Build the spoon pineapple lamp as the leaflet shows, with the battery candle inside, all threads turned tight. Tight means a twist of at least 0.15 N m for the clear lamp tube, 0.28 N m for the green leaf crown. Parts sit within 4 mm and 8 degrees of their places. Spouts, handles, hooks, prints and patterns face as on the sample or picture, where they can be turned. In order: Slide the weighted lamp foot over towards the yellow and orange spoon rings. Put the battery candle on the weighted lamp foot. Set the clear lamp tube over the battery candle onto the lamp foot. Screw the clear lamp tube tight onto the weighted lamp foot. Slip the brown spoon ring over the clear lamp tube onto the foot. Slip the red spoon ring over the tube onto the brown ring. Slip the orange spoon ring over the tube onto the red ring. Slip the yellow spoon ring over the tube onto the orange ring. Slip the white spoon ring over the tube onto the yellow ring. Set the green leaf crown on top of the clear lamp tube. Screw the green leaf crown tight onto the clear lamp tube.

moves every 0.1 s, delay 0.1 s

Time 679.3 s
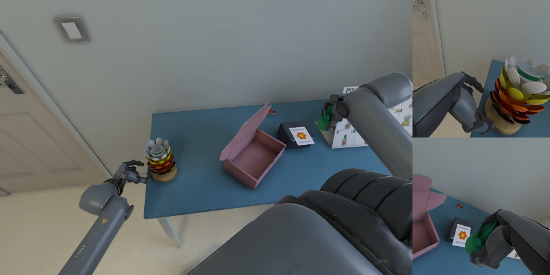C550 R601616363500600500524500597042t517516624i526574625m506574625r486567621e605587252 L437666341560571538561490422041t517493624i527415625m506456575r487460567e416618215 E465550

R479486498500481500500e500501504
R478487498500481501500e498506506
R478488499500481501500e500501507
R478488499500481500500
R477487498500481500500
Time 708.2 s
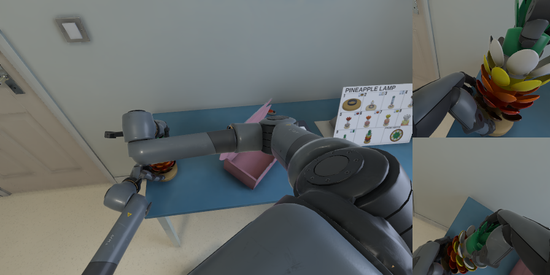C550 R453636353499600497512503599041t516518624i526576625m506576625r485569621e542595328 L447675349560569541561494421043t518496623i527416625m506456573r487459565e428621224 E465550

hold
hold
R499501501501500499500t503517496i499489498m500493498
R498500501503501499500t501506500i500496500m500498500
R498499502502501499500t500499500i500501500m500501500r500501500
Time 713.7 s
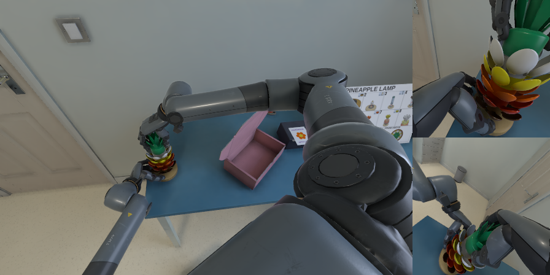C550 R454637353502600500400502502041t516518624i526576625m506576625r486568621e561567337 L447676350560569541561494421043t518495623i527416625m506456573r487459565e428621224 E465550

R500502503500524500500
R499502504500520500500
R499502503500518499500
R500502503500518499500t503520496i499486498
R500502504500518500500t502516497i499489498m500491498
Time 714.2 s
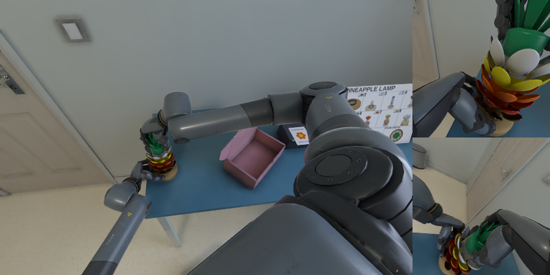C550 R454637353501600499410502543041t516518624i526576625m506576625r486568621e564574334 L446676350560569541561494421043t518496623i527416625m506456573r487459565e428621224 E465550

R499502503500518500500t502517497i499488498
R499502503500517499500t502520496i499486498 Li500499501r500500501
R499502503499517499500t501517497i499488498m500492498
R500502503499518500500i499489498
R500502503500518500500
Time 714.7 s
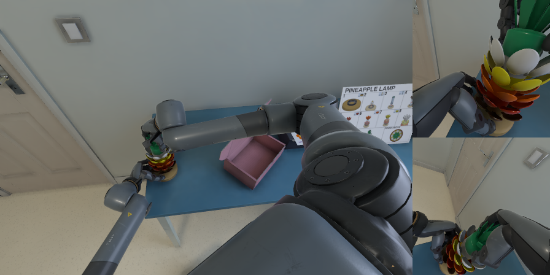C550 R454637353501600499429501570041t516517624i526576625m506575625r486568621e562580332 L446676350560569541561495421043t518496623i527416625m506456573r487459565e428621224 E465550

R499503503500518499500t503519496i499488498m500491498
R499503503500518499500t503522496i499486498 Li500499500
R500502503500518499500t504524495i499485497m500490498
R500502503499518500500
R499502503499518500500t506524495
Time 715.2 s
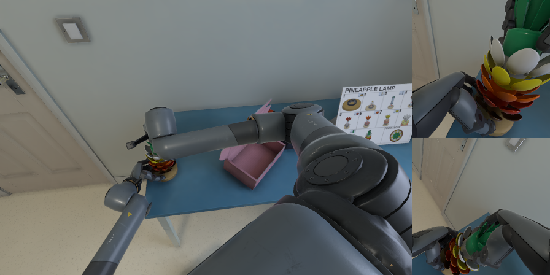C550 R453637353501600499455501589041t514517623i526575625m506576625r486568621e556586331 L447676350560569541561494421043t518496623i527416625m506456573r487459565e428621224 E465550

R499502503500518499500i499486497
R500502503500518499500
R500502503499514499500
R499502503500496500500t510524495m500489497
hold
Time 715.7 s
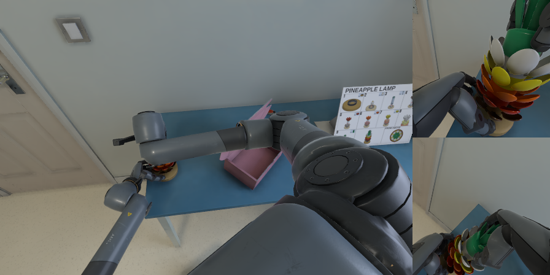C550 R453637353500600499479501598041t510517623i526574625m506576625r486568621e550591330 L447676350560569541560494421043t518496623i527416625m506456573r487459565e428621224 E465550

Rt512525495
hold
hold
R499501502t507517497i499491498m500493498
R499500503t502504500i500498500m500498500
R499499503t500499500i500501500m500501500r500501500
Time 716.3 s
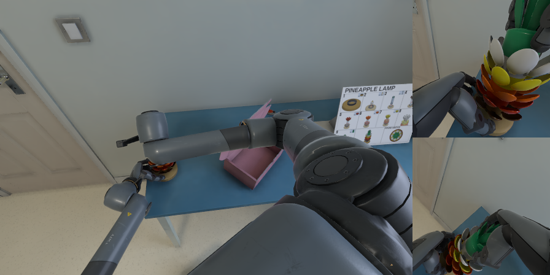C550 R453637353500600500472500596041t513517623i526574625m506576625r486568621e551590330 L447676350560569541560494421043t518496623i527416625m506456573r487459565e428621224 E465550

R500498502t500499500i500501500m500501500r500502500
R500497502t500499500i500502500m500502500r500503500
R500498502499499499500t500498500i500502500m500502500r500503500
R499499502499492499500t501494500i501506500m500506500r499509500
R499500502500484500500t502492500i501508500m500508500r499514500
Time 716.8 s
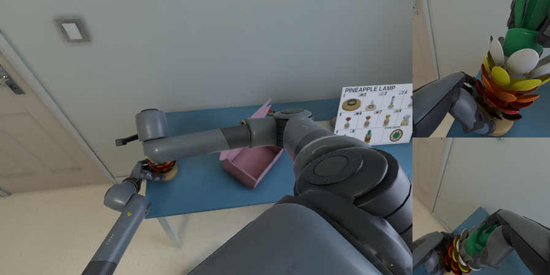C550 R453635353501600500472501596046t513515624i526578625m506578625r485571621e551590330 L446676350560569541561494421043t518496623i527416625m506456573r487459565e428621224 E465550

R499502503500476500500t503495500m500506499
R499503503499471500500e521482504
R499503503499474500500
R499503503500480501500t501500500
R499504502500489501500
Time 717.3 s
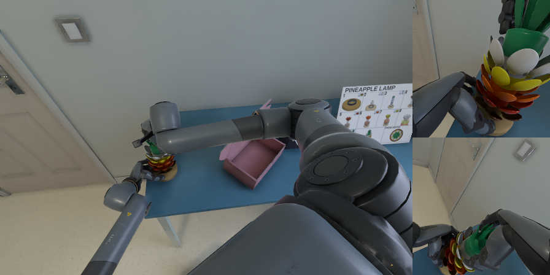C550 R453635353501600500436501576060t516508624i527585625m506585625r484585621e559583332 L446676350560569541561494421043t518496623i527416625m506456573r487459565e427621224 E465550

R499503502499496500500
hold
hold
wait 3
R498503503
hold
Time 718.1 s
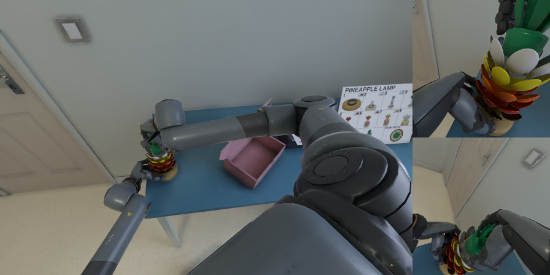C550 R453635353501600500428501569061t517508624i527585625m506585625r484585621e561582332 L446676350560569541561494421043t518496623i527416625m506456573r487459565e428621224 E465550

hold
hold
R499504502t500506500i500495500m500494500r501494500
R499506503t500511500i499490500m500489500r501489500
R499506503t500512500i499489500m500488500r501488500
Rt500511500i499488500m500488500r501488500
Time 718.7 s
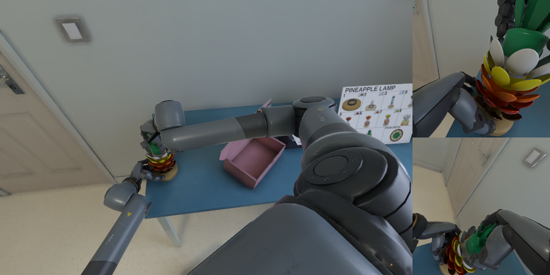C550 R453636353501600500428501569051t517513624i527581625m506580625r485579621e561582332 L446676350560569541561494421043t518496623i527416625m506456573r487459565e428621224 E465550

R499503502t500503499i500498499m500500499r500497500
R499504502t501515497i500493498m500497498
R499504502t502527494i499488497m500494498
Rt503529493i499485497m500492498
Rt503530493i499483497m500489498r500499500
